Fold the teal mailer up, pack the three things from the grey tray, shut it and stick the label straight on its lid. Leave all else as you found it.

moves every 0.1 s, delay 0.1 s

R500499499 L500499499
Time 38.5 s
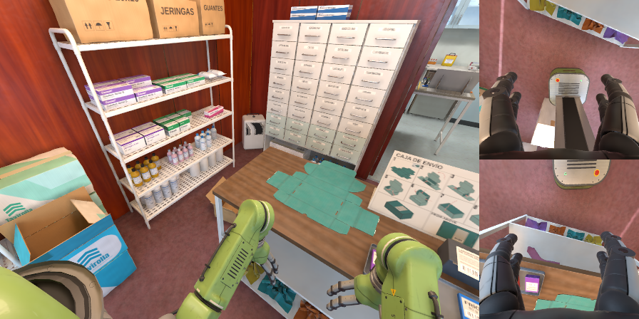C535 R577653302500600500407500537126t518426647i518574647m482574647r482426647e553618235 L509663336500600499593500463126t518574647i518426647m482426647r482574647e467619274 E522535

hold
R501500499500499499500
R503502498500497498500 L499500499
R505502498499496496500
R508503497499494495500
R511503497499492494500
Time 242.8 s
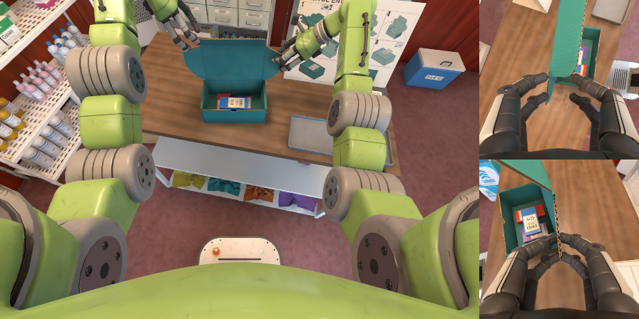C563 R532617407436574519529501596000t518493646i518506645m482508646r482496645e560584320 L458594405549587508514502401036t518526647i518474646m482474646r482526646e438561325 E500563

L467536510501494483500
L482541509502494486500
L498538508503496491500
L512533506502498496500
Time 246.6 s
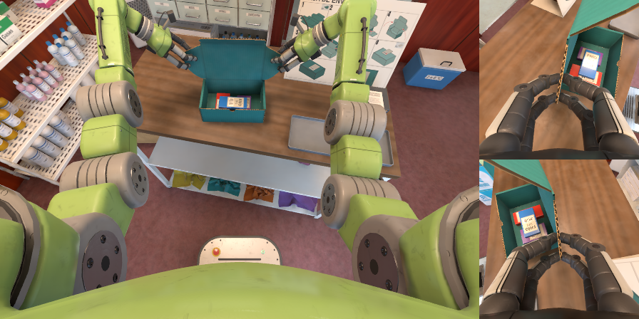C563 R532616406439574528542501591000t519493646i518506645m482508646r482496646e558591313 L455616410562575523535500406000t519510645i518497645m482492646r482505645e433587319 E500563

R494499491500520500500t500518491i499481490m499475486r499517492 L505498489500480499500t500487494i500518490m500523487r500480489
R493499491500519500500t500517491i499482491m499476487r499516492e489516477 L506500489500480499500i500517490m500522488r500481490
R493499491500519500500i499482491m499477487r499515492e488514478 L507500489500480499500t500488495i500516491m500522489r500482491
R492500490501520501500t500516492i499483491m499478488r499514493e487516477 L509500489501480499500m500521489r500483491
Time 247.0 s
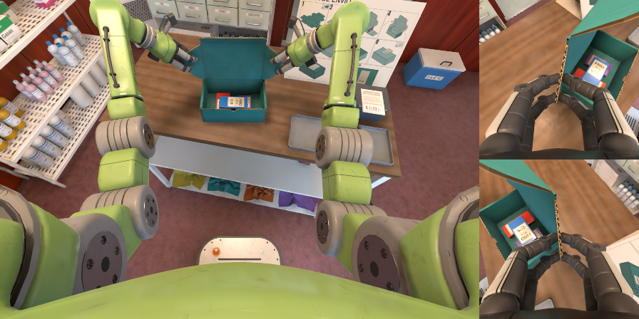C563 R530617404450575543565501576000t518493646i518506646m482508646r482495646e553599303 L456616406553575540560500420000t519510646i518496645m482492646r482505645e437599309 E500563

R489502486504519501500i499483491m499478488r499514493 L511502486503481499500
R486504483507518501500t500515492i499483491m499479488r499514493 L514503484506482499500i500516491r500484491
R484504483508517501500i499482491m499479488r499514493 L516504483507482499500t500490495m500520490r500484492
R484504486507517501500i499482491m499480489r499515493 L517505484507482498500
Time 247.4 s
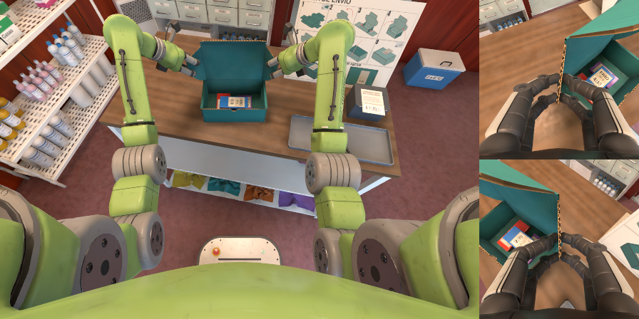C563 R527617399463571560583497555000t518495645i518509646m482507646r482494646e548608290 L460617402540572557580503440000t519509645i518495645m482493646r482506646e444610296 E500563

R484504490505518502500t500512493i499481491m499481490r499516492 L516504488506482498500i500517491
R484503493504518502500t500511494i499480491m499481490r499517492 L515503492505482498500t500493496
R485504494504517502500 L515504494504482498500t500494497
R487506493506516502500t500509495i499478491m499482490r499516493 L514505493505483498500
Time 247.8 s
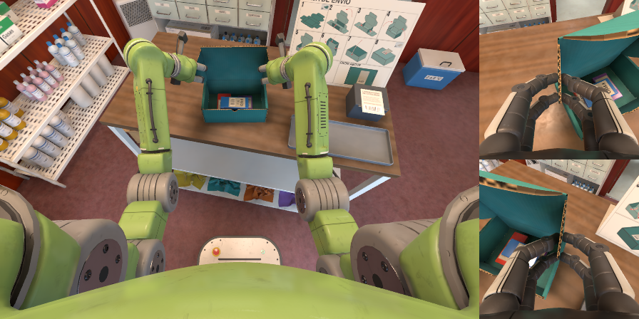C563 R522618396479566573595496531000t519497644i518511646m482507645r482493646e543614282 L464618398525566571593504464000t519506644i518492646m482494645r482507646e449617286 E500563

R490511489510512502500 L512510490510487498500t500495498m500517491
R492516485515507501500i499478490m499482490r499517491 L509515487515493498500
R496520484518502500500i499477490m499482491r499519491 L505520484518498499500t500496498
R498523484518498498500 L502523485519501501500
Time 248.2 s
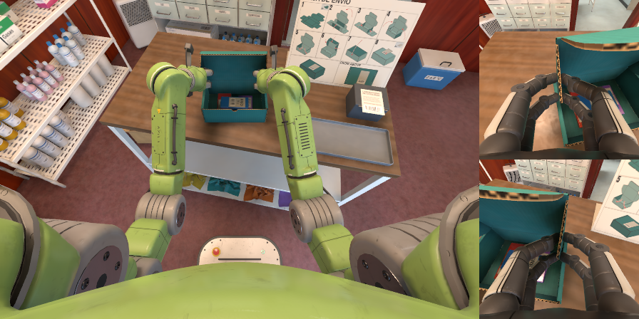C563 R520621392490552585599496514000t519498644i518512646m482506645r482492647e543623268 L466621394514552584598504481000t519506644i518492646m482494645r482508646e451627272 E500563

R499525486514496498500 L500525487515503502500r500480489
R499525488509496498500 L500526488510504502500
R499519493504497498500t500508496i499478490m499484491r499520489 L500521493r500480489
R498511497 Lm500514492
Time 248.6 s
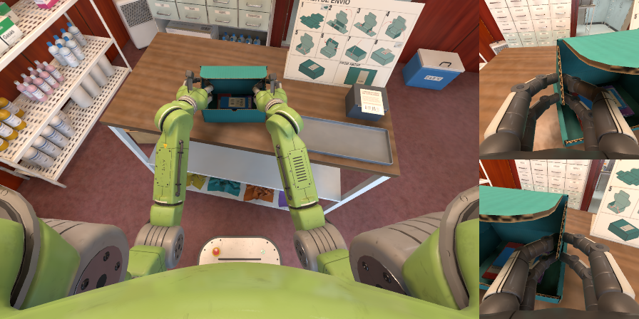C563 R520629388488535593598492516000t519497644i518511646m482506645r482492647e545629257 L466628390516534593598508480000t519507644i518493645m482496645r482510647e449633259 E500563

Lm500513493
L501507500498501502500
Lr500478488
Rr499521488 Lt500497499i500514494m500509495r500483492
L501506498t500499500i500505499m500503499r500494498
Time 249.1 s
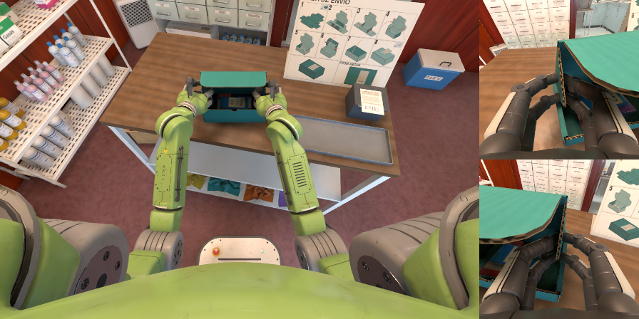C563 R520629387488534593598491516000t519497645i518511646m482506645r482492647e545629257 L466628389516533593598509480000t519507644i518493645m482497644r482510647e449633259 E500563

L501506496t500501500i500499500m500499500r500501500
L501506495t500501500i500499500m500499500
L500504492t500502499i500499499m500499499r500502499
L498500483t500503500i500499499m500498500r500502500
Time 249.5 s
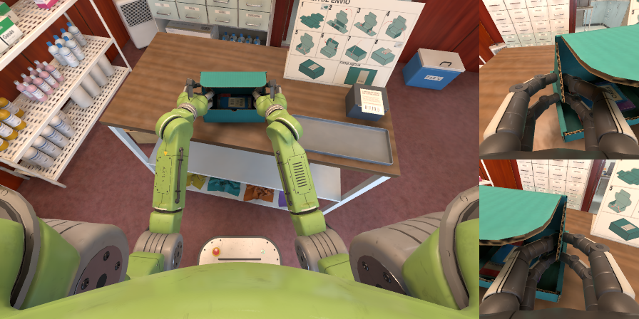C563 R520629387488534593598491516000t519497645i518511646m482506645r482492647e545629257 L466630387516535592597509479003t519509644i518489646m482494645r482512647e449633257 E500563

L496497473t500502500i500500499r500502500e498503476
Rt499507497m500484492 L493496468499500500500t500508501i500493500m500489501r500508500e498502473
L489495471497501500500t500515502i500486501m500483501r500513499e499499478
L484494482490502501500t500519502i500482501m500479501r500517499e500496499
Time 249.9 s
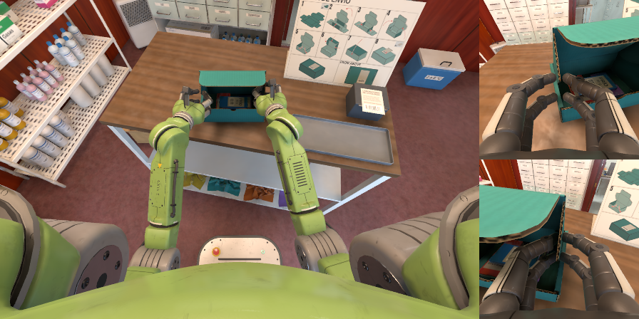C563 R520629387488534593598491516000t519496645i518510646m482506645r482492647e545629257 L463628376517537592597509479019t519518645i518483646m482485646r482519647e448633247 E500563

Re500500501 L480495493484504502500i500485501m500484501e500491521
L477494500481504502500m500490501
L475494502480504502500
L476492502480504502500t500501500
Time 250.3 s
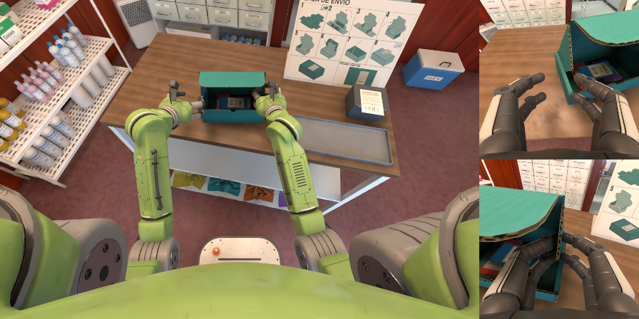C563 R520630387487534593598491516000t519496645i518510646m482506645r482492647e545630257 L455627374520558579596506472047t519531647i518469647m482469647r482531646e448630258 E500563

L479490502481505502500
Rt500508496i500479490m500485492r500522487 L483488503482505504500
L487485504484506507500
L493479505487507511500
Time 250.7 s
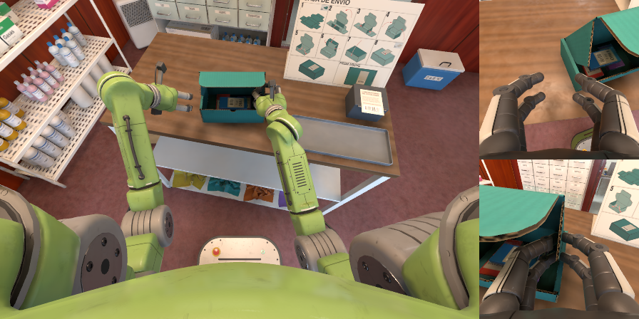C563 R520630387488534593598491516000t519496645i518510646m482506645r482493647e545630257 L448623375522576561593503464048t519532647i518468647m482469647r482532646e445619274 E500563

Rr500520488 L498474506489508514500
L504470508491509515500
L508469509491509515500
Rr500522487 L511471509491509515500
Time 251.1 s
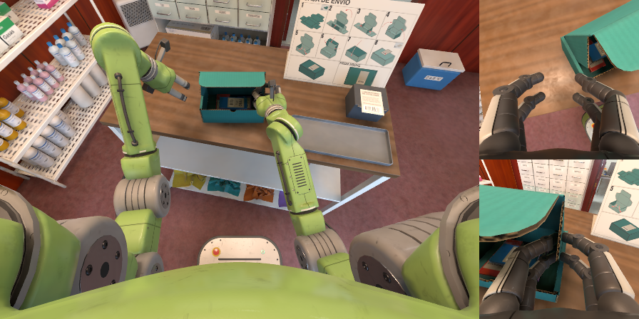C563 R520630387488534593598491516000t519496645i518510646m482506645r482492647e545630257 L448612378512587547586515451048t519532647i518468647m482469647r482532646e446606288 E500563

L514474508492510515500
L517478507493512513500
L519482505493513510500
L522486504494515507500
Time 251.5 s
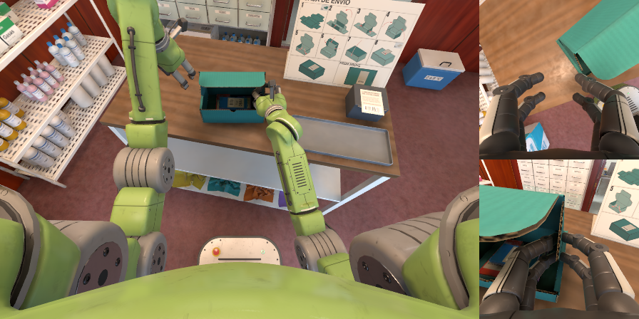C563 R520630387488534593598491516000t519496645i518510646m482506645r482492647e545630257 L455603381502593536573523436048t519532647i518468647m482469647r482532646e451592297 E500563

L525490504494517505500
L528494503494518504500
L530496503494518504500
L531498502495518504500
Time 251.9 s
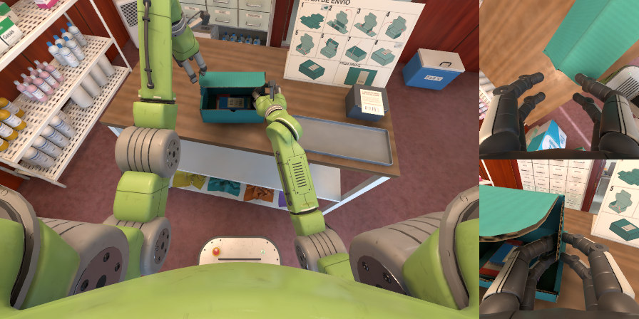C563 R520630387488534593598491516000t519496645i518510646m482506645r482492647e545630257 L466601382503596527553522418048t519532647i518468647m482469647r482532646e456584302 E500563

L532497502495519504500
L531498502494518504500
L531497502494518504500
L531498502495518504500
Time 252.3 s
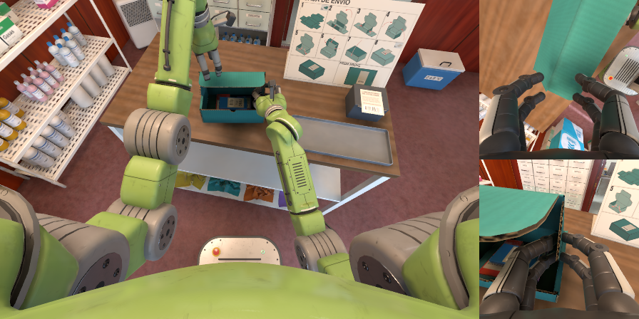C563 R520630387488534593598491516000t519496645i518510646m482506645r482492647e545630257 L479600383503598518529516406048t519532647i518468647m482469647r482532646e462577307 E500563

Rt500507497m500486493 L531498502495518504500
L530500502495518504500
L526504502495517504500
Re500501502 L517513502497511502500e509494504
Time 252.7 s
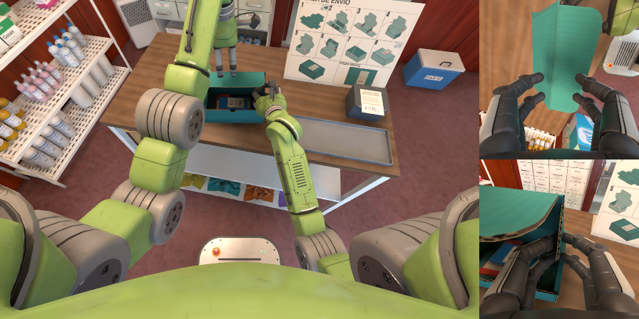C563 R520630387488534593598491516000t519496645i518510646m482506645r482492647e545630256 L491600384500600510503510401048t519532647i518468647m482469647r482532646e469571311 E500563

L509521502e504505499
Re500500503 L502526502e501519500
L500525501
L499516501
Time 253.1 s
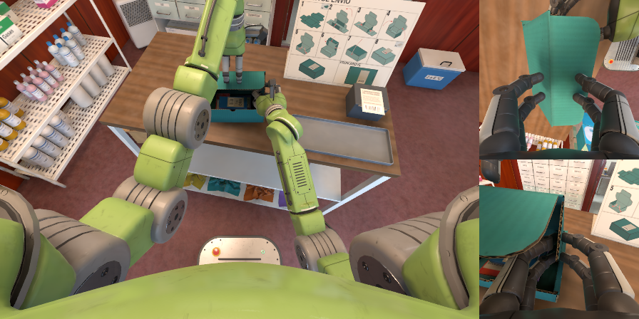C563 R520629387487534593598491516000t519496645i518509646m482506645r482492647e545630257 L494609385500600509499509400048t519532647i518468647m482469647r482532646e470575311 E500563

hold
hold
hold
R499504498t500504498i500489495m500493497r500512494 Lr500501501
R499504496t500499500i500499500m500499500r500501500
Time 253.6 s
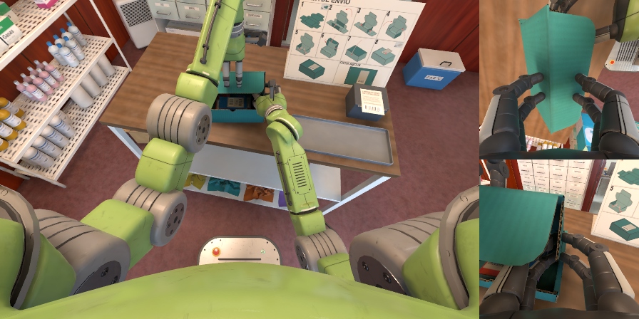C563 R520629387487534593598491516000t519496645i518510646m482506645r482492647e545630256 L494611385500600509499509400048t519532647i518468647m482469647r482532646e470577311 E500563

R499504494i500501500m500501500r500499500
R499504491498500500500t500499500i500501500m500501500r500499500
R500502482497502502500t500498499i500501499m500502499r500498499
R502500473495504504500t500497500i500502500m500503500r500497500 Lr500498500
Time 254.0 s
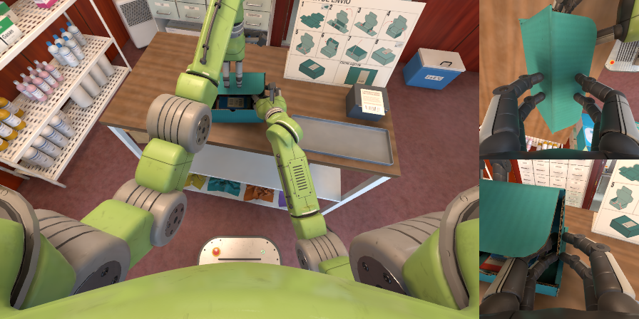C563 R520631383488536593598492516002t519493645i518512646m482508646r482490647e546630253 L494611385500600509499509400048t519532647i518468647m482469647r482533647e470577311 E500563

R506500469493505505500t500490501i500508500m500509501r500491500
R509499473491505505500t499490501i500508501m500510501r500491500
R513499484487504503500t499491501i500505501
R516498494483503501500t500496500i500501500r500497500 Lr500499500
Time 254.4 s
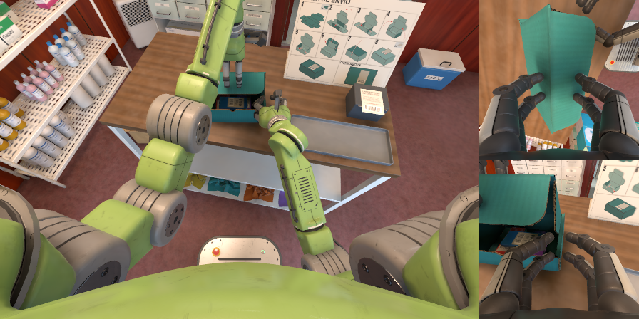C563 R523631373491547588600500510020t518482647i518519647m482517646r482482647e548627247 L494611385500600509499509400048t519532647i518468647m482469647r482532647e470577311 E500563

R518498499481503499500
R519497500480503498500
R519496502480503498500 Lr500499499
R520496503480502499500
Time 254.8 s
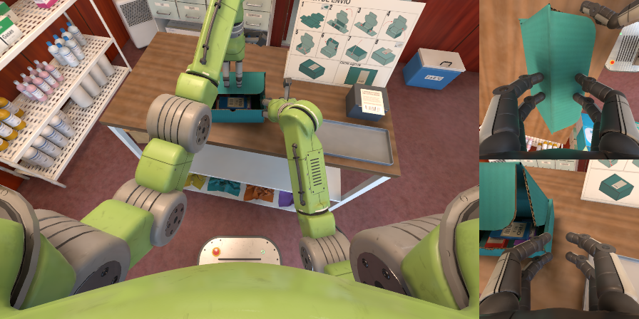C563 R531631372495569573600501505021t519481646i518519646m482518646r482481647e546621258 L494611385500600509499509400048t519532647i518468647m482469647r482532647e470577311 E500563

R523496505481500498500
R526496508481496498500
R528496511481494498500
R528496512481494498500
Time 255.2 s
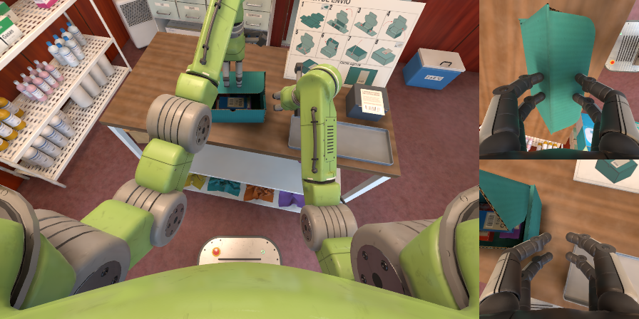C563 R542630375495586551600501509021t519481646i518519646m482518646r482481647e547611274 L494611385500600509499509400048t519532647i518468647m482469647r482531646e470577311 E500563

R528496513482494497500 Lr500500501
R526495512483494498500
R517497507489496499500
hold
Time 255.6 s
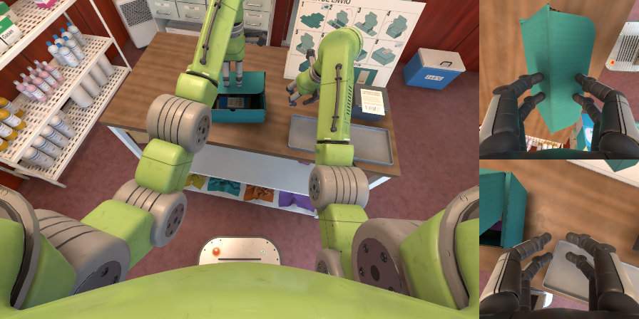C563 R552629379493595531599502517021t519481646i518519646m482518646r482481647e550600289 L494611385500600509499509400048t519532647i518468647m482469647r482532647e470577310 E500563

R500500498
hold
hold
hold
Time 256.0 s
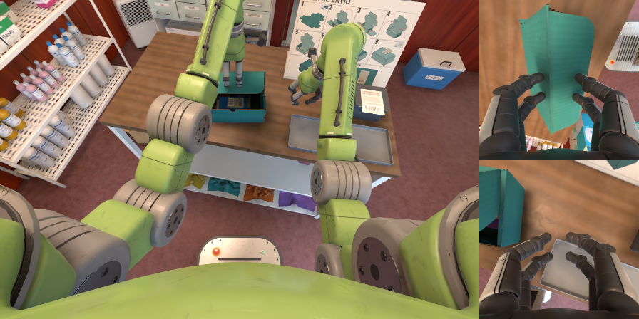C563 R552629379494595530599501517021t519481646i518519646m482518646r482481647e550600289 L494611385500600509499509400048t519532647i518468647m482469647r482531647e470577311 E500563

Re500499502 L498504496508500500500t500498499i500503499m500503499r500497499e498517487
L497509492516500500500t500494499i500509498m500509498r500491498
L497511489520500500500t500490498i500515497m500515497r500484497
L496510489521500500500t500496500i500507499m500508499r500492499
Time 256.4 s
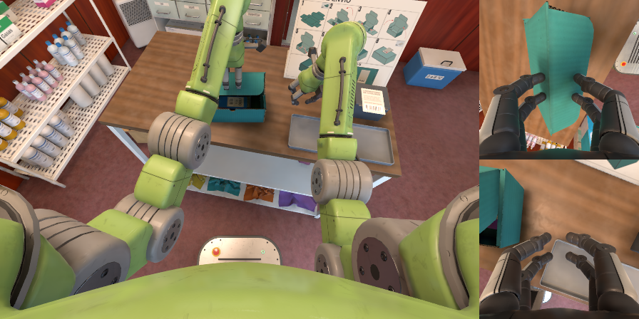C563 R552629379494595530599501517021t519481646i518519646m482518646r482481647e550599289 L493613383500596527499527404036t519526645i518474645m482474646r482526646e469588302 E500563

L497511491521500500500t500503501i500497501m500497501r500502501
L498513492521500500500t500503502i500495502m500495502
L499514494520500500500m500495501r500505502
L499514494521500500500i500498501
